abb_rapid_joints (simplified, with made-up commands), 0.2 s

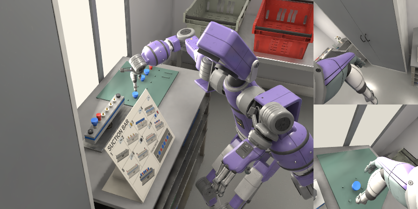R joints 124 109 -107 114 51 -98 119, 255 -601 890, 0 0 -100, -39 -92 0, 81, tips 16 0 124, 23 94 125, 6 97 125, -10 40 66. L joints 113 69 -25 103 80 -115 23, 434 388 1221, 0 0 -100, -100 0 0, 96, tips 15 12 123, 21 -106 124, 4 -106 125, -13 -107 122. Torso joints 395. Base. Camera 959 881 2033, -39 -68 -62, -87 50 0
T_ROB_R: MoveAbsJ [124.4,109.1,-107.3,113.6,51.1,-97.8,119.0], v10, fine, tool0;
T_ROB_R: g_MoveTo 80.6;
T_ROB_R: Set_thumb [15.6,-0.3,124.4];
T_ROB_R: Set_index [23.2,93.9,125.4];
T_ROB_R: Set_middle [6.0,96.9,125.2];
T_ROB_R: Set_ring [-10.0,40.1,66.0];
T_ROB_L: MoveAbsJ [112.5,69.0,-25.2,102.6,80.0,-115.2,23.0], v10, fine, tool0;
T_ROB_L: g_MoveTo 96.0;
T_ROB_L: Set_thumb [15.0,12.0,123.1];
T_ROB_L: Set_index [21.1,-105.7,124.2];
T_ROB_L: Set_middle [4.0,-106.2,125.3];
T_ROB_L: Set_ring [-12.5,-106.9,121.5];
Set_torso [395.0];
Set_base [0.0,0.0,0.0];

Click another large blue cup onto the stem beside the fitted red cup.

T_ROB_R: MoveAbsJ [122.6,112.6,-105.9,116.4,48.2,-92.1,110.7], v80, fine, tool0;
T_ROB_R: g_MoveTo 59.9;
T_ROB_R: Set_thumb [14.6,11.7,124.4];
T_ROB_R: Set_index [23.2,81.9,125.4];
T_ROB_R: Set_middle [6.0,84.9,125.2];
T_ROB_R: Set_ring [-10.0,40.1,66.1];
Set_base [-0.2,-0.2,0.0];
